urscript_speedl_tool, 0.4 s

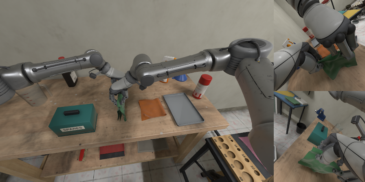R -88 429 382, -2 100 -1, -100 -2 -7, 1, tips 18 45 132, 25 62 135, 6 61 134, -11 47 60. L -92 435 481, 3 100 0, -100 3 -9, 1, tips 18 -44 133, 25 -61 135, 7 -62 135, -11 -47 60. Base. Head -8 42. Camera 733, 0 67 74, 100 0 0

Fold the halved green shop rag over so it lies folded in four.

speedl(in_tool([-0.066, 0.115, -0.053, -0.01, -0.02, 0.16]), a=5) # right
rq_move(255) # right
set_thumb([0.000, 0.000, 0.000]) # right
set_index([0.000, 0.000, 0.000]) # right
set_middle([0.000, 0.000, 0.000]) # right
set_ring([0.000, 0.000, 0.000]) # right
speedl(in_tool([-0.065, 0.093, -0.067, -0.01, -0.01, 0.16]), a=5) # left
rq_move(255) # left
set_thumb([0.000, 0.000, 0.000]) # left
set_index([0.000, 0.000, 0.000]) # left
set_middle([0.000, 0.000, 0.000]) # left
set_ring([0.000, 0.000, 0.000]) # left
set_base([0.000, 0.000, 0.000])
set_head([0.00, 0.00])
